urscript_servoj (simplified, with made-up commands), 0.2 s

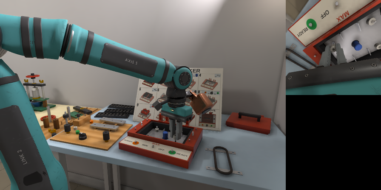R joints 56 -17 126 0 71 -16, 286 -338 52, -1 0 -100, 65 76 0, 16. Camera -349 -310 368, 96 14 -24, 14 -99 -2
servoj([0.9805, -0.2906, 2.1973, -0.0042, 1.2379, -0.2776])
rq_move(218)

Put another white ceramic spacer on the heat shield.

servoj([0.9795, -0.2871, 2.2061, -0.0041, 1.2257, -0.2767])
rq_move(255)
